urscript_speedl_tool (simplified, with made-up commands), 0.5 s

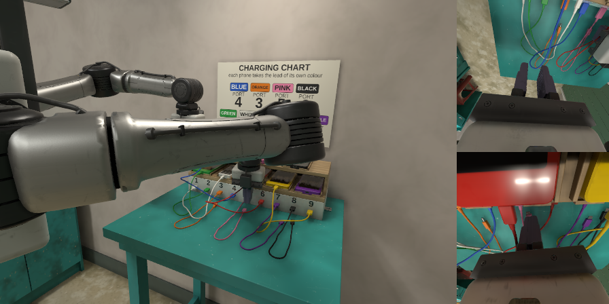R 73 333 736, 3 100 8, 95 -1 -30, 0. L -122 179 766, 0 100 0, 90 0 -43, 20. Base. Camera 383, 1 24 97, 100 -3 0

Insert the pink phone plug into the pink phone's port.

right: speedl(in_tool([-0.054, -0.021, 0.044, 0.01, 0.00, -0.05]), a=5)
right: rq_move(190)
left: speedl(in_tool([-0.001, -0.001, -0.001, 0.00, 0.00, 0.00]), a=5)
left: rq_move(200)
set_base([0.000, 0.000, 0.000])
